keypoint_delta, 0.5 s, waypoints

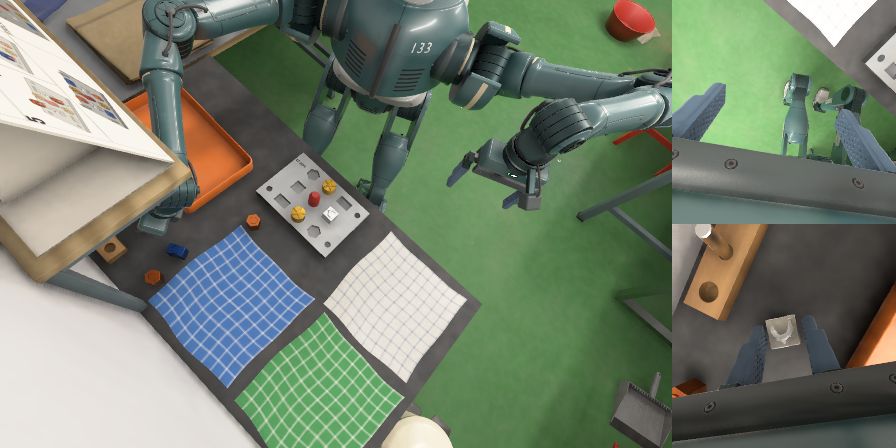R -298 766 283, -50 86 5, 10 0 99, 36. L 379 563 304, 0 100 0, -94 0 33, 110. Base. Camera 800, 15 92 36, 99 -16 0

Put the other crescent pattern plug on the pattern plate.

R499504500504501535497501463 L500500500 B500500500
